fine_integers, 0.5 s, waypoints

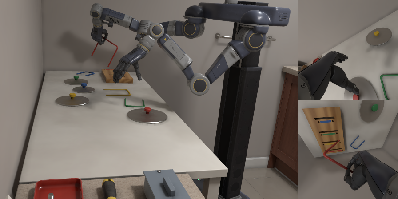R 395 -696 237, -73 -60 -34, 46 -5 -89, 0, tips 18 37 105, 19 53 108, 6 45 62, -10 43 56, -22 42 51. L 566 -6 157, 0 0 -100, -100 0 0, 96, tips 15 12 123, 21 -106 124, 4 -106 125, -13 -107 122, -28 -104 102. Base. Camera 1179 1227 487, -49 -82 -29, -87 49 7
39483,-69595,23673,-13437,-19185,15849,0,1790,3716,10541,1912,5316,10774,631,4470,6231,-994,4320,5557,-2201,4154,5058,56576,-618,15743,22213,-22212,-50,9600,1505,1197,12309,2110,-10565,12424,401,-10619,12530,-1255,-10691,12154,-2815,-10436,10223,0,0,0

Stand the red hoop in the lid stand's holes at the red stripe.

35552,-72684,21650,-6457,-21074,17077,0,2052,5327,9637,2306,3619,9294,632,4473,6224,-1005,4341,5544,-2169,4154,5050,56577,-612,15736,22212,-22209,-39,9600,1501,1197,12309,2112,-10565,12424,401,-10619,12530,-1257,-10691,12154,-2816,-10436,10223,-4,-6,-3
